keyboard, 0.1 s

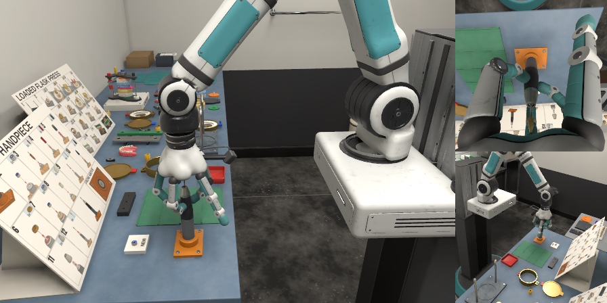R -98 448 651, 0 100 0, -81 0 -58, 19, tips 0 -17 133, 99 -32 141, 11 14 133, -10 15 133, -100 -33 140. Base. Camera 558, -1 44 90, 100 1 0

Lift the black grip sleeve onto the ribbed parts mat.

> q11 x15
